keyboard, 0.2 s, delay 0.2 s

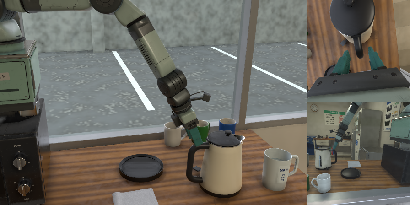R 145 511 1001, 38 92 9, 24 -1 -97, 50. Camera 725, 0 36 93, 100 -1 0

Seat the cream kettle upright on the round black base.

> d10 f27 w2
